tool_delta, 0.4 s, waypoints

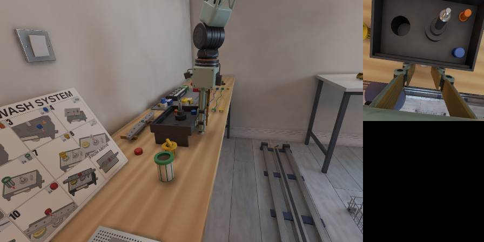R 71 309 703, -8 100 3, 30 0 95, 50. Base. Camera 1162, -3 39 92, 100 7 0

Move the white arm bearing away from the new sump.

R500500527 B500500500
